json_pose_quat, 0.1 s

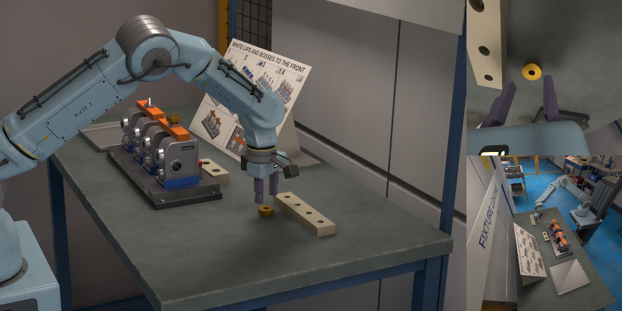R 652 0 52, 1 -1 -100, -87 -50 0, 46. Base. Camera -62 -1403 707, 40 86 -33, 91 -42 0
{"arm": {"position": [0.652, 0.000, 0.052], "rotation": [0.002, 0.866, -0.500, 0.004], "gripper": 0.046}, "base": [0.000, 0.000, 0.000]}

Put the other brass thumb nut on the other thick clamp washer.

{"arm": {"position": [0.652, 0.000, 0.048], "rotation": [0.002, 0.865, -0.502, 0.005]}}
